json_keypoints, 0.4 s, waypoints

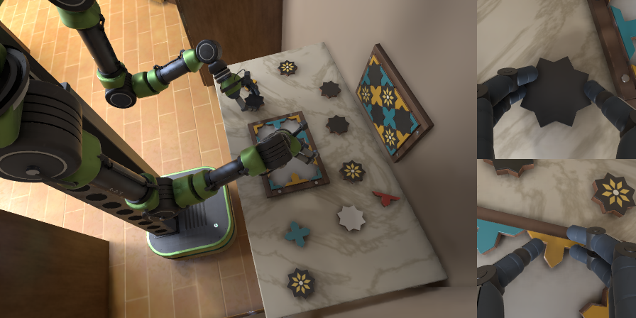R 590 -123 893, 67 0 -74, 26 -94 23, 25, tips 0 -22 145, 12 19 146, -12 21 147. L 463 134 886, 61 -8 -79, -27 -96 -11, 53, tips 0 37 145, 12 -27 146, -12 -39 147. Camera 382 -495 1670, -2 46 -89, 98 -18 -12
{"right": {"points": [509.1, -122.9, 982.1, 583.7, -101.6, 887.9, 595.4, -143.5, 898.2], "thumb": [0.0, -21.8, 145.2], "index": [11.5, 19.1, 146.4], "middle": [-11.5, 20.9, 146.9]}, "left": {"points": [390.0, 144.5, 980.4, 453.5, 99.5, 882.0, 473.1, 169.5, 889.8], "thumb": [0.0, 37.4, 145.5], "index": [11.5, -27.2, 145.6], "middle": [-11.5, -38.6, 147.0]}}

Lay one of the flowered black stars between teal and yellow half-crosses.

{"right": {"points": [526.4, -135.8, 992.0, 596.4, -96.9, 893.9, 616.2, -173.3, 911.1], "thumb": [0.0, -43.2, 145.3], "index": [11.5, 41.5, 146.5], "middle": [-11.5, 41.3, 146.9]}, "left": {"points": [399.8, 131.8, 989.8, 464.6, 93.2, 891.9, 481.4, 149.4, 898.7], "thumb": [0.0, 33.4, 144.8], "index": [11.5, -30.2, 146.3], "middle": [-11.5, -30.8, 146.0]}}
